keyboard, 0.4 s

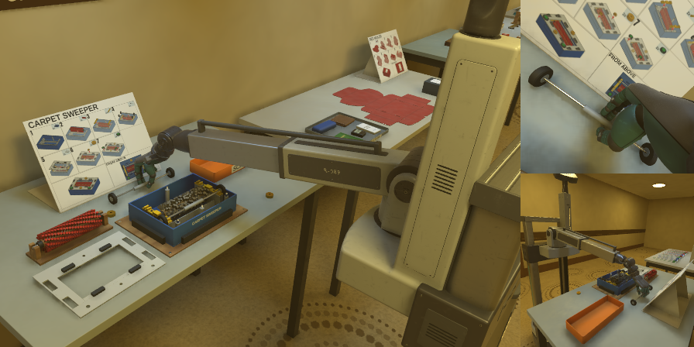R -331 893 1526, -1 100 -2, -79 0 61, 22, tips 15 30 122, 23 66 123, 7 66 123, -8 31 78, -18 32 70. Base. Camera 912, 4 48 88, 100 -8 0

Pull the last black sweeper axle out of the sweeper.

> d1 r40 s1
